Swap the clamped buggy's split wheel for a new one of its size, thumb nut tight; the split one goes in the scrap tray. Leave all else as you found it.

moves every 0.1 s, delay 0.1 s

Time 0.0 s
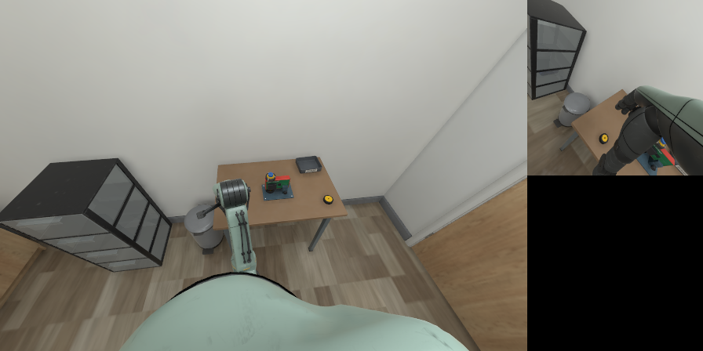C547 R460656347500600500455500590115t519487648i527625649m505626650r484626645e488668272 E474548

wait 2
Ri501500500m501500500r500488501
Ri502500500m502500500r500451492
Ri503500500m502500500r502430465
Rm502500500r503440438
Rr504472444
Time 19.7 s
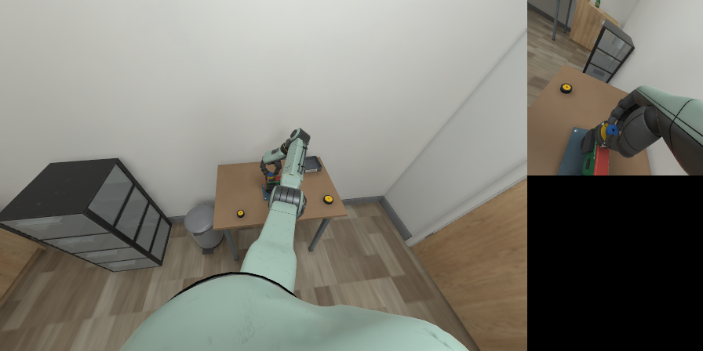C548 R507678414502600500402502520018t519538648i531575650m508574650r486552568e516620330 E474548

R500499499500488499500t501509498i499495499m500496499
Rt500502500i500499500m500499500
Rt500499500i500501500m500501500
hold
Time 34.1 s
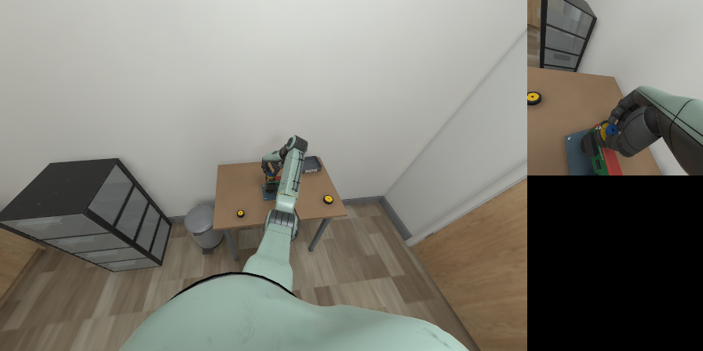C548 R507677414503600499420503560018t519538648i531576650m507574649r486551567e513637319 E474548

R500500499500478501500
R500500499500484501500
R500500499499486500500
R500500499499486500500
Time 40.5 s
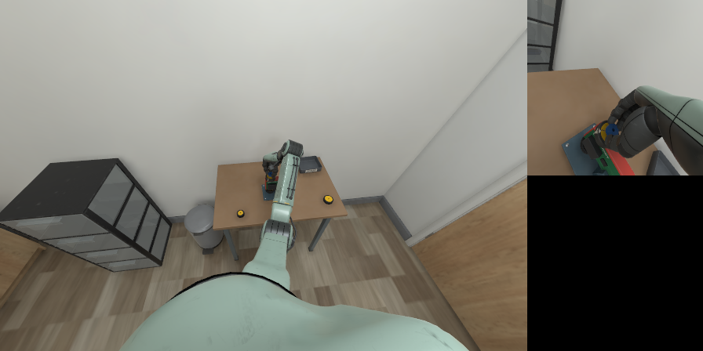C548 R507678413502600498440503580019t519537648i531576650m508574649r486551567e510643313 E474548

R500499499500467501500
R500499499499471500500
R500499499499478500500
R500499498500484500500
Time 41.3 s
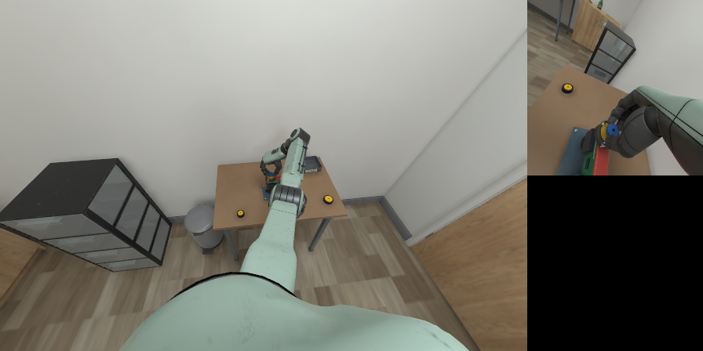C548 R507678414502600500402502518019t519537648i531576650m508574650r486551567e516618330 E474548

R500499499500490499500t500507498i499496499m500497499
Rt499500500i500500501m500500501
Rt500499500i500501500m500501500
R501499499500501500500
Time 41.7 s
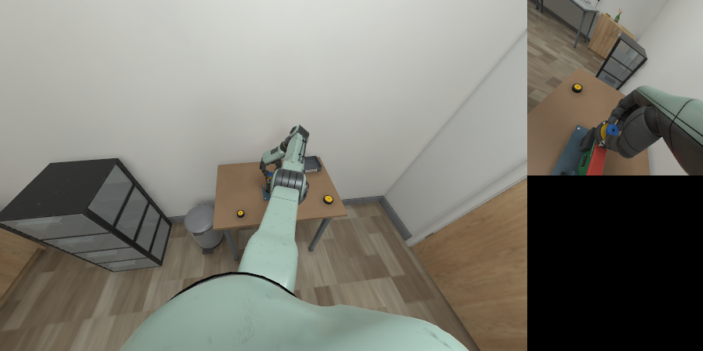C548 R507678414502600500400502503020t519536648i530576650m508575650r486551567e516608335 E474548

R501500499500505500500t500499500i500501499m500501499
R500500499500511499500i500501500
R500500499500514499500t500496500i500504500m500504500
R500500499500515500500
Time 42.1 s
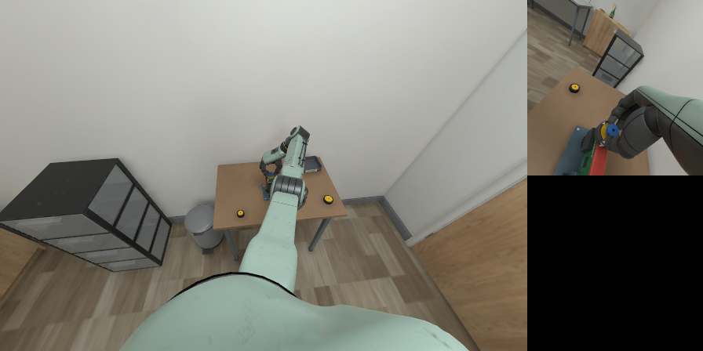C548 R507678414503600500401503511023t519535648i531578650m508577650r486551567e516615332 E474548

R500500500500516500500i500502500m500504500
R500501500500516500500t501499500r500499504
R500501500500519500500t501499500r500499506
R500500500500525500500i500501500r500500508
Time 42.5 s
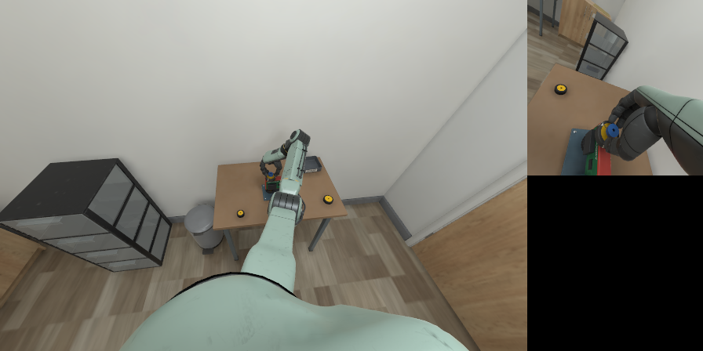C547 R507677414503600499406503535030t519532648i531581650m508581650r486551568e515627326 E474548

R500500500500530500500r500499507
R499500499500533500500r500499506
R499501499500536500500r500498504
R499501500500537500500
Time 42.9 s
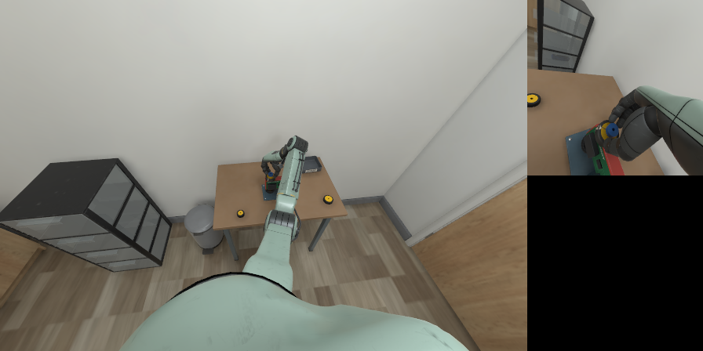C547 R507677413502600498430503572032t519531648i531582650m508582650r487549577e511640316 E474548

R499501500500537499500m501500500
R499500500500537499500
R499500500500536499500
R499500500500536499500
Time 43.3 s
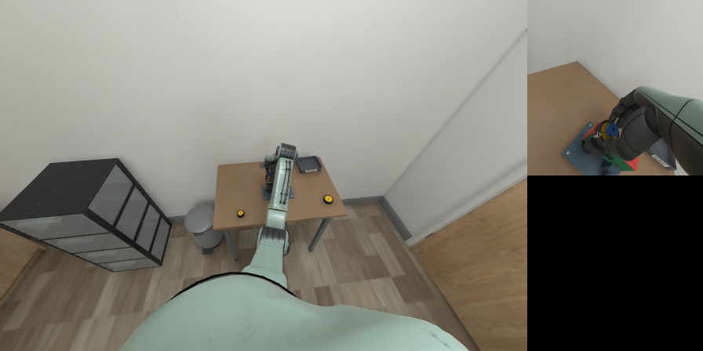C547 R507677413500600497480503598032t519531648i531582650m508582650r486548579e505649307 E474548

R499501501500536499500
R499501500500536499500
R499500500499536499500
R499500501499536499500
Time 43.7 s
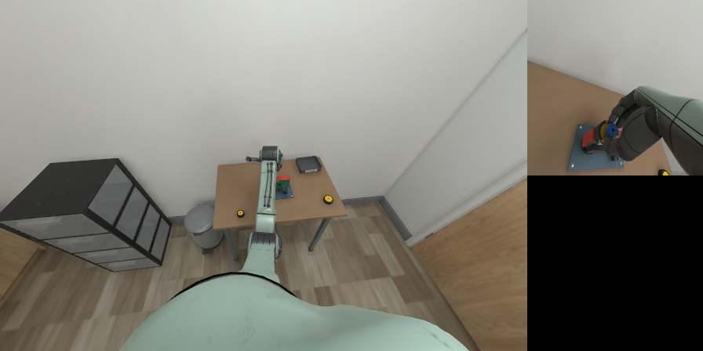C547 R507678413498600498535503594032t519531648i531582650m509582650r486548579e497652305 E474548

R499500501499537499500
R499500500499538499500
R499500500499538499500
R499500501499538499500
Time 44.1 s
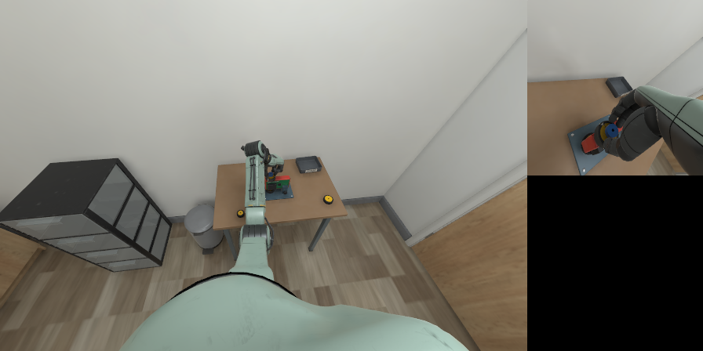C547 R507677413497600499580503560032t519531648i531582650m509582650r486548579e491647311 E474548

R499500501499537499500t500502500i500498500m500497500
R499499500498534499500t500505500i500494500m500495500
R500499500498530499500t500509500i500491500m500495500
R500499500499526500500t500503500i500495500m500495500
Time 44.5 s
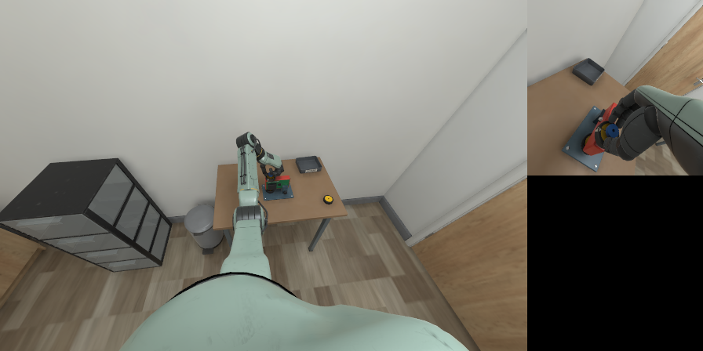C548 R506678414497600501600503508028t519533648i531580650m509579650r486548579e486634322 E474548

R500499499500516500500t500498500i500495500m500495500
Rt502504499i499498499m499498499
Rt502511497i499496498m499497498r500500497
R499500500499500500500t502512497r500500496
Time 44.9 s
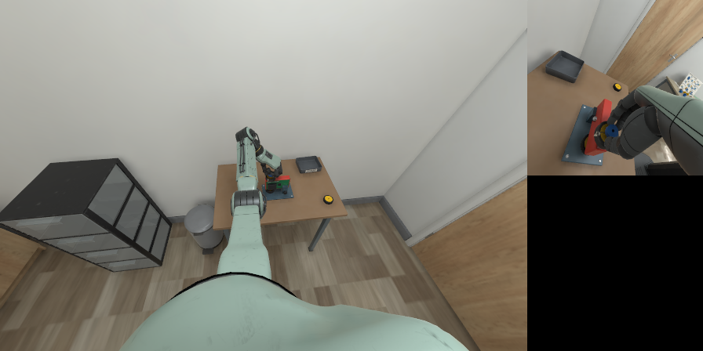C548 R507678414498600501598503483022t519534649i531574650m508575650r486548579e485626329 E474548

hold
Ri499495499m500496499r500500497
R501499499500498500500r500500497
R501499500500488500500r500500497
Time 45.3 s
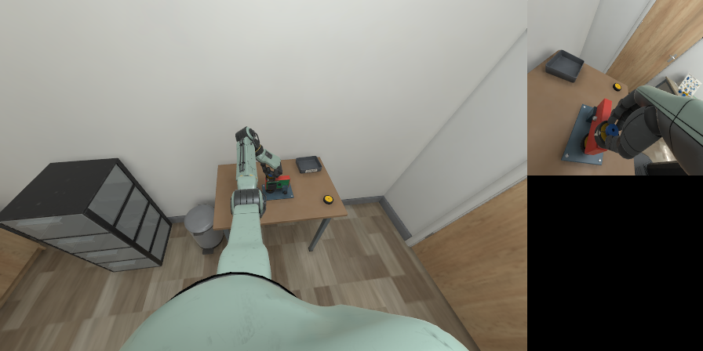C548 R506678414498600500598502483020t519536648i531575649m508575649r486548575e485625329 E474548

R500500500500477500500t502511498i499494499r500501497
R500500500501472500500t501513497i499493498m500496498r500501497
R500500500501468501500t501514497i499492498m500495498r500501497
R500500500500463501500t501514496r500501497
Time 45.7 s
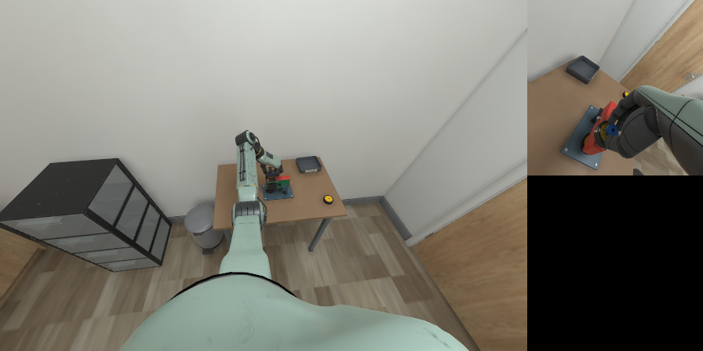C547 R506678414498600500599502512019t520536648i531575650m508574649r486549571e486635322 E474548

R500500500500461500500r500501498
R500500500501461500500r500502498
R500500500501462500500
R500501500500463500500
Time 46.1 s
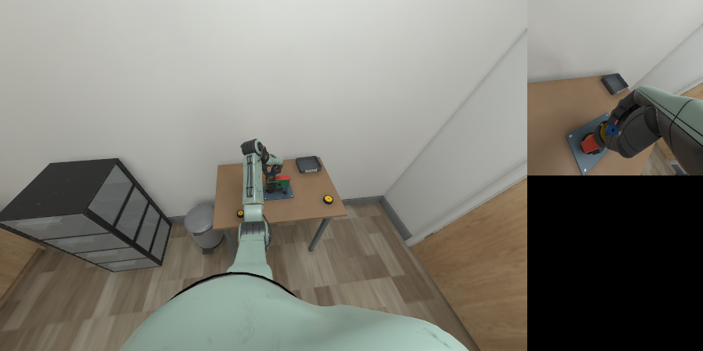C547 R506677413498600498576503565019t519537648i531575650m508574649r486551568e491647311 E474548

R500501500500463501500
R500500500500463501500
R500500500500464501500
R500500499500464501500
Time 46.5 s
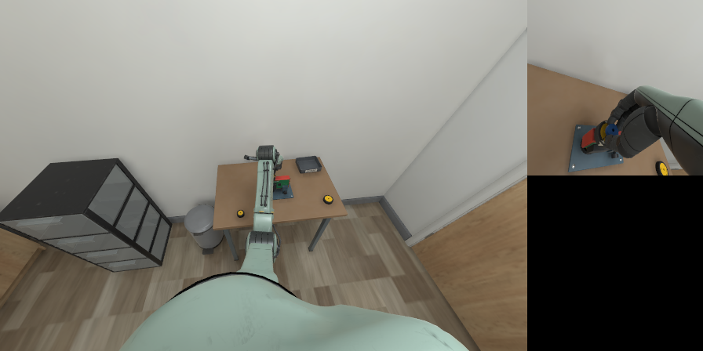C547 R507677413500600497529503596019t520537648i531575650m508574649r486552567e498651305 E474548

R500500499500463501500
R500500499500463501500
R500500499500464501500t500513496i499491497
R500500499500463500500
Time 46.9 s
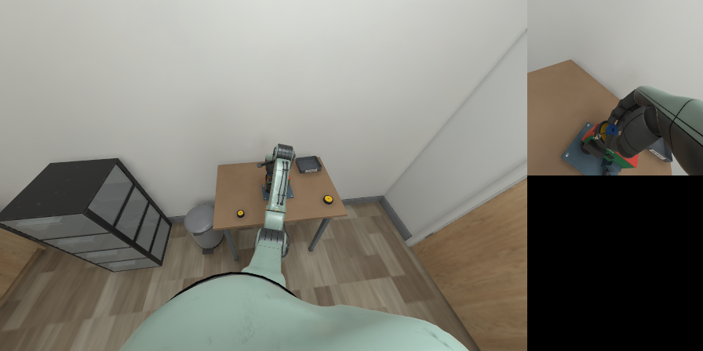C548 R507677413501600498474502596019t519537648i531575650m508574649r486552567e505649307 E474548

R500500499499462500500
R500500499499464501500
R501500499499466501500
R500499499499468500500
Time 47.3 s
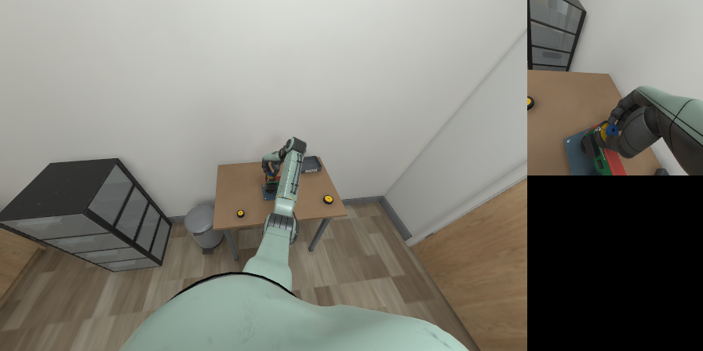C548 R507678414502600498431503572019t518537648i531575650m508575649r486552567e512639316 E474548

R500499499500473500500
R500499498500479500500
R501499498499484500500
R501499499499486500500
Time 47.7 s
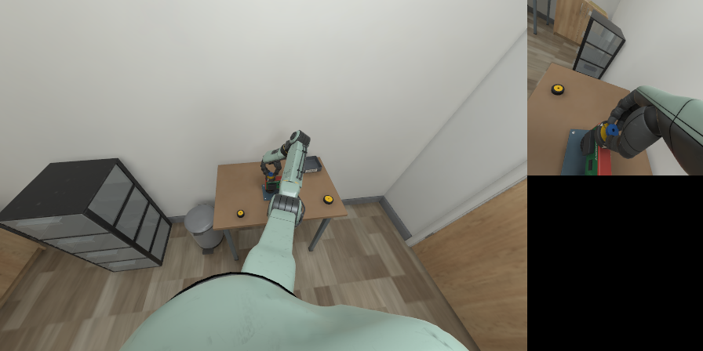C548 R507678414503600500405502532019t518537648i531575650m508575650r486552567e515626326 E474548

R501499499499486500500
R500499499500486500500
R500499499500487500500t502511497i499493498m500496498
R500499499499492499500t501504499i500498499m500498499
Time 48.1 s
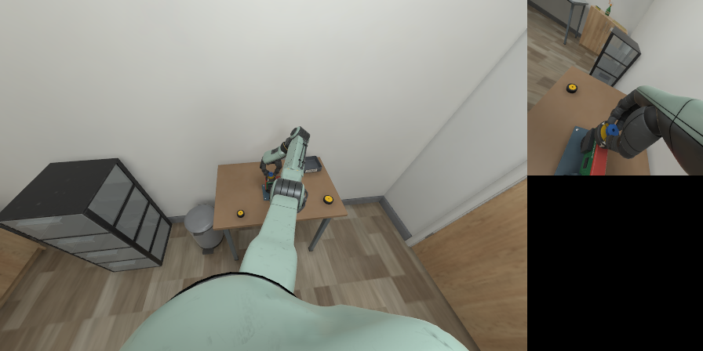C548 R507678414502600500401502510019t518537648i531575650m508575650r486552567e516614332 E474548

R500499499499498499500t500499500i500501500m500501500
hold
R501499499500502500500i500501500m500501500
R501500499500507500500t500499500i500501500m500501500
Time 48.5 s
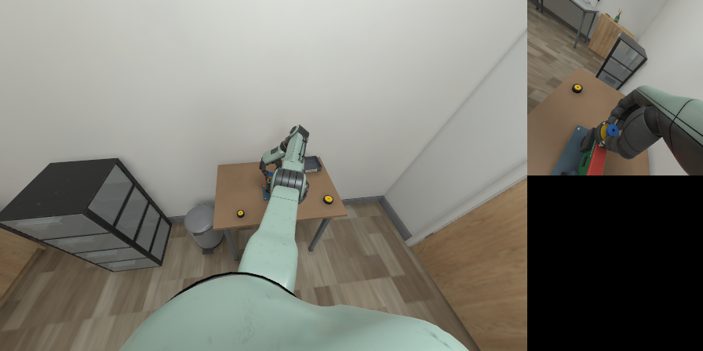C548 R507678414502600500400502503022t518535648i531576650m508576650r486552567e516608335 E474548

R500500499500513499500t500497500i500503500m500502500
R500500499500515499500t500496500i500504500m500504500
R500500500500516500500t500497500
R500501500500516500500t500499500
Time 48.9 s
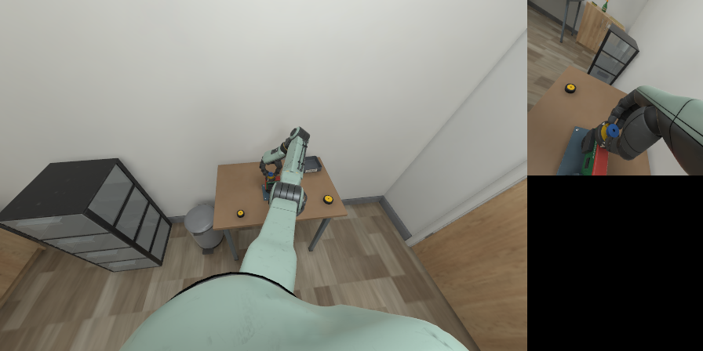C548 R507677413503600499402503519027t518533648i531579650m508579650r486552567e516620330 E474548

R500501500500516500500t501499500i500501500r500498505
R500500500500522500500r500497507
R500500500500528500500r500497508
R499501499500531500500r500499507
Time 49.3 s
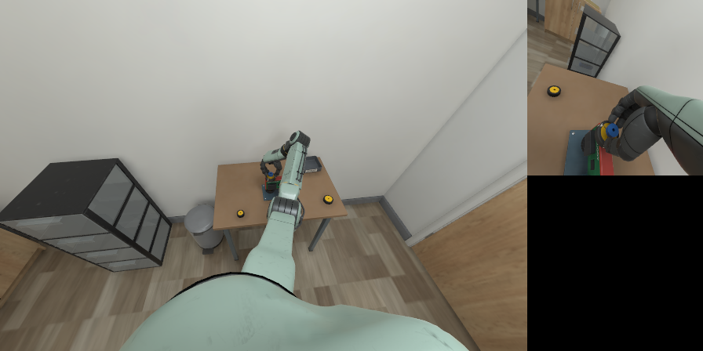C548 R507677413502600498411503546031t518531648i531581650m508581650r487549572e514631323 E474548

R499501499500534500500t501499501r500500505
R499501500500536499500
R499500500500537499500r500500502
R499500500501537499500
